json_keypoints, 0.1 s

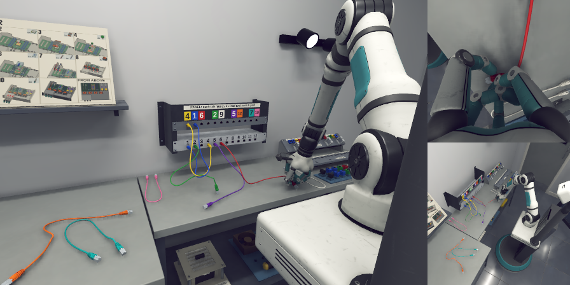R 521 -234 879, 25 7 -97, 29 -96 0, 22, tips 0 -19 133, -14 4 115, 12 15 133, -11 15 133, 21 8 89. Base. Camera -144 447 1308, 87 -40 -27, -41 -91 2
{"arm": {"points": [491.6, -242.1, 995.3, 515.0, -213.6, 879.2, 527.0, -254.0, 879.4], "thumb": [0.0, -19.0, 132.9], "index": [-14.1, 4.4, 114.8], "middle": [11.5, 15.4, 133.0], "ring": [-11.0, 15.5, 133.0], "little": [20.9, 7.5, 89.5]}, "base": [0.0, 0.0, 0.000]}

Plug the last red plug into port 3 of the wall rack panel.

{"arm": {"points": [491.6, -242.7, 990.5, 515.1, -214.6, 874.3, 527.0, -254.4, 874.5], "thumb": [0.0, -18.5, 132.6], "index": [-18.4, 5.8, 107.0], "middle": [11.5, 15.2, 132.8], "ring": [-10.9, 15.3, 132.9], "little": [20.2, 6.8, 93.5]}, "base": [-0.1, 0.0, 0.000]}
